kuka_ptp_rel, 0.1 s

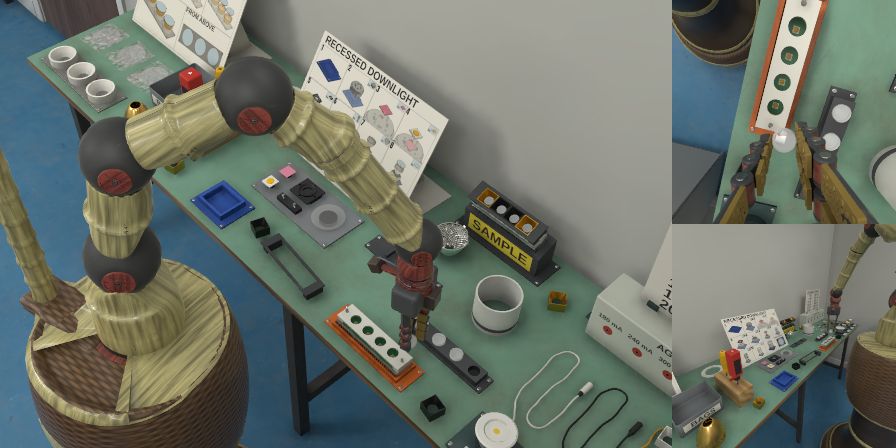R joints 49 9 45 94 0 31 35, 356 -377 907, 0 -1 -100, 99 10 0, 26. Torso joints 267. Base. Camera -492 -838 2287, 54 40 -74, 59 -81 -1

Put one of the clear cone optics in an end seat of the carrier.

PTP_REL {A1 -0.25, A2 -0.31, A3 0.61, A4 0.78, A5 0.02, A6 -1.06, A7 0.23}
GRIP(23.1)
